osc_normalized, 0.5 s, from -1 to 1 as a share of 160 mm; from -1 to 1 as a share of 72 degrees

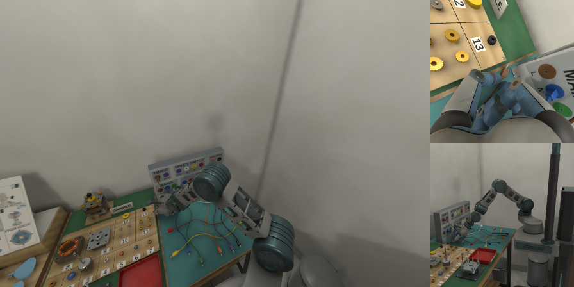R 639 189 21, 63 33 -71, 47 -88 0, 2, tips 0 -15 157, -23 0 94, 0 6 155, 18 0 122. Base. Camera 22 126 761, 79 -35 -51, -41 -91 0

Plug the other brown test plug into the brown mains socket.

[-0.024, -0.014, 0.005, 0.003, 0.001, -0.019, 0.94, 0.000, 0.000, 0.000, 0.000, 0.000, 0.000, 0.000, -0.006, 0.003, 0.000, 0.000, 0.000, 0.000, 0.000, 0.000]
